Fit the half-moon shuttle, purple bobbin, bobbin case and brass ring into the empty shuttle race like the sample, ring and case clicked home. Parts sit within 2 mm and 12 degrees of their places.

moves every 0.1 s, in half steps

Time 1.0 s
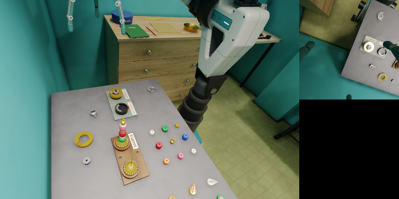C544 R463558393500600500525500403175t500404700i583548700m417548700e485499480

R502498498
B498503500
B494510500
B488520500
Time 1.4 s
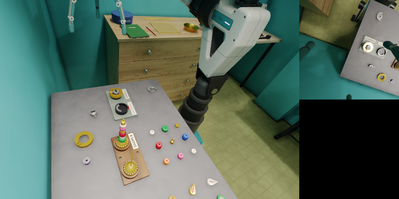C544 R464558392501600499525499403175t500404700i583548700m417548700e486499479

B483531500
B478540500
B473547500
B470552500
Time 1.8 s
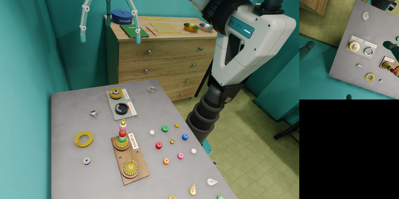C544 R479558376500600500525500403175t500404700i583548700m417548700e498498464

B468556499
B467557499
B466557500
B468555500
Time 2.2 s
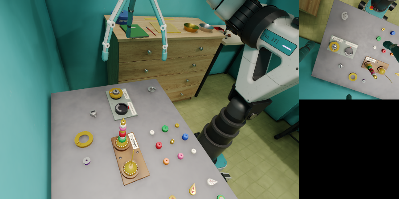C544 R497558358500600500525500403175t500404700i583548700m417548700e519498445

B470551500
B473546500
B477539500
B483530500
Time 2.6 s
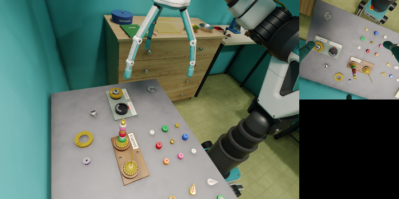C544 R515558340500600500525500403175t500404700i583548700m417548700e535499430

B488520500
B494510500
hold
hold
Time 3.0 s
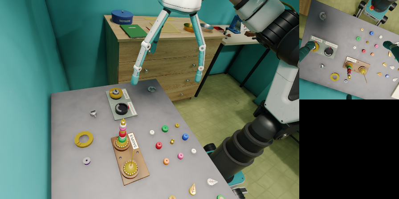C544 R517558337500600500525500403175t500404700i583548700m417548700e540499426

hold
hold
hold
hold
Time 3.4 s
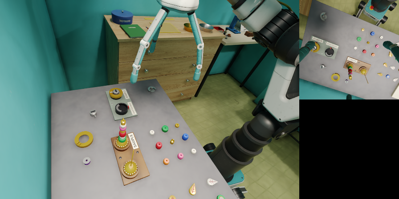C544 R517558338500600500525500403175t500404700i583548700m417548700e540499426

hold
hold
hold
hold
R503504507t500506500i495497500m505497500
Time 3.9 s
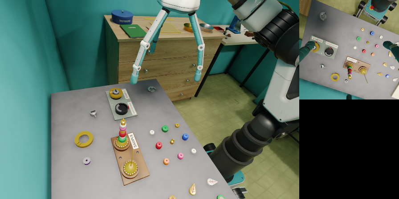C544 R517558337500600500525500403175t500404700i583548700m417548700e540499425

R503510515t500512500i490494500m510494500
R504520528500502500500t500512500i490494500m510494500
R504528540500504500500t500511500i491495500m509495500
R503538552500508500500t500511500i490495500m510495500
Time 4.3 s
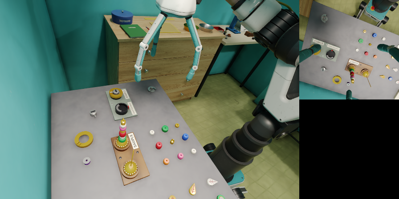C544 R517562342500600500524500403148t500420700i570540700m430540700e540501429

R503546562500512500500t500511500i491495500m509495500
R503550570500514500500t500511500i491495500m509495500
R505554575502516500500t500511500i491494500m509494500e529534574
R504556578502516500500t500511500i491494500m509494500
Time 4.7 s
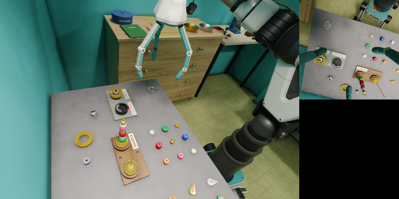C544 R517571355500600500515500401118t500436700i557533700m443533700e544507440

R504556578502516500500t500511500i490494500m510494500
R504556578500516500500t500511500i490495500m510495500
R504556577500516500500t500511500i490495500m510495500
R504556577500516500500t500512500i490494500m510494500
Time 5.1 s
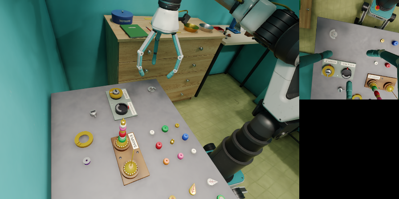C544 R518580367500600500507500400093t500449700i546527700m454527700e550514452

R504558577502516500500t500512500i490494500m510494500
R503560574502516500500t500512500i490494500m510494500
R503560570500516500500t500512500i489494500m511494500
R503560562500514500500t500512500i489494500m511494500e547534549
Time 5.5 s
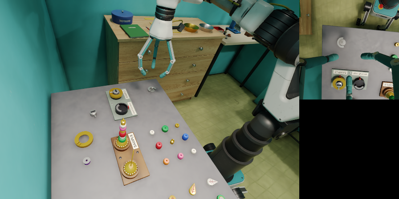C544 R518591381500600500496500400058t500467700i531518700m469518700e557522462

R503560552500512500500t500513500i489494500m511494500
R502556539502510500500t500513500i489494500m511494500
R502552527t500513500i489493500m511493500
R503544517t500511500i489493500m511493500
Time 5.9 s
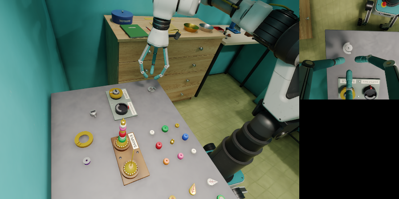C544 R518600388501600500491500400029t500482700i519511700m481511700e562526467

R504538509t500506500i490494500m510494500
R503528503500500502500t500503500i495497500m505497500
R502518498t500505498i496498498m504498498
R502508498t500501500i499500500m501500500
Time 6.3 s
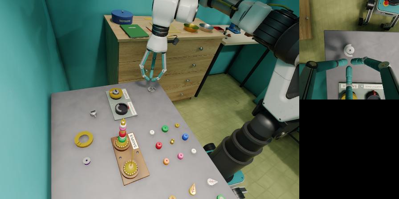C544 R518606389500600500491500400007t500491699i509505699m491505699e563529468

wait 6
R503496497
hold
hold
R503496497
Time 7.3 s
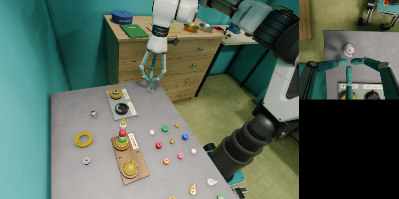C544 R518607389500600500491500400010t500489700i510506700m490506700e563529468

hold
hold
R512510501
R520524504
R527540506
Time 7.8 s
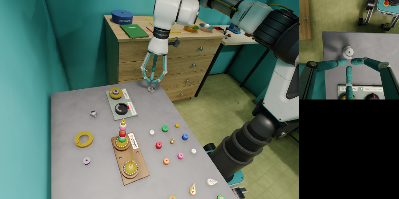C544 R520609389500600500491500400010t500489700i510506700m490506700e564529469

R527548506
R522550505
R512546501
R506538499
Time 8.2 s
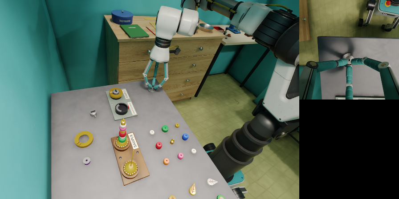C544 R523618390500600500491500400010t500489700i510506700m490506700e565533470

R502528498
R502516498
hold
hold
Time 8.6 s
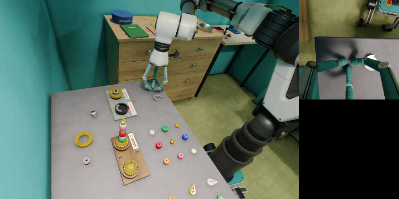C544 R523621390500600500491500400010t500489700i510506700m490506700e565534470

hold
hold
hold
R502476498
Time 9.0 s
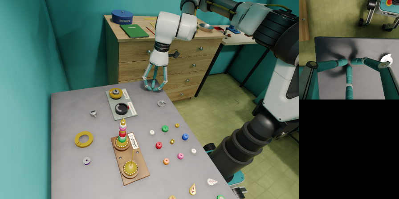C544 R523621390500600500491500400010t500489700i510506700m490506700e565534470

R505456495
R514442474e493476492
R527444451e477472481
R529458439
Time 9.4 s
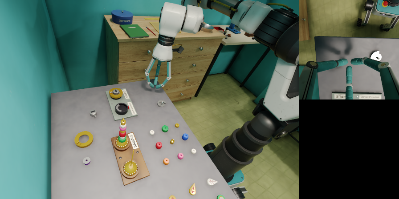C544 R525612385500600500491500400010t500489700i510506700m490506700e563531469

R531478441
R525490452
R523496460
R526508452
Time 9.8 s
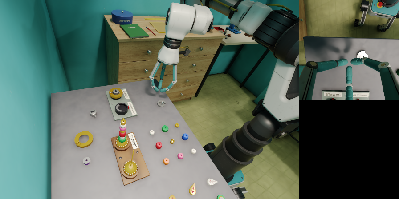C544 R529610377500600500491500400010t500489700i510506700m490506700e558529464

R531520441
R529534443
R522544456
R514544474e483516482
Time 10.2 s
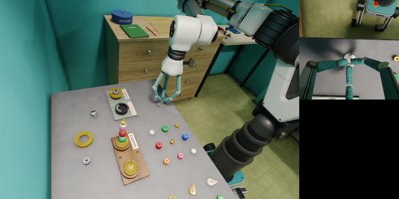C544 R533617369500600500491500400010t500489700i510506700m490506700e551530457

R508538490e495514495
R505524497
hold
hold
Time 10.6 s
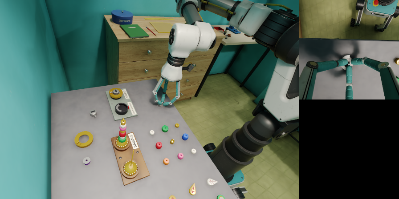C544 R534621368500600500491500400008t500490700i510506700m491505699e550531456

Rt500499500m499500500
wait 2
Rt500504500i495497499m503498500
hold
Rt500505500i495497500m504498500
